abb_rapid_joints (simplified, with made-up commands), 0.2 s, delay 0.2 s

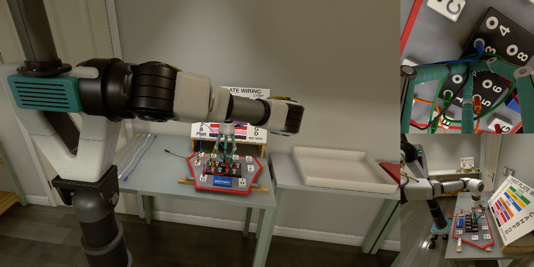R joints 58 60 -77 103 71 -79 -137, 532 -362 929, 0 0 -100, -100 0 0, 4, tips 0 -7 200, 8 4 200, -8 5 201. Torso joints 520. Base. Camera -415 -365 1549, 88 12 -46, 14 -99 2
MoveAbsJ [58.2,60.1,-77.2,102.7,71.0,-79.0,-137.5], v10, fine, tool0;
g_MoveTo 4.1;
Set_thumb [0.0,-7.1,199.5];
Set_index [7.6,4.0,200.4];
Set_middle [-8.0,5.5,200.6];
Set_torso [520.3];
Set_base [0.0,0.0,0.0];

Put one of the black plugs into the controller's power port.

MoveAbsJ [58.0,60.2,-77.3,102.7,70.9,-78.9,-137.4], v10, fine, tool0;
g_MoveTo 29.1;
Set_thumb [0.0,-24.2,199.3];
Set_index [20.6,12.7,199.1];
Set_middle [-21.1,12.1,199.3];
Set_base [0.1,0.1,0.0];
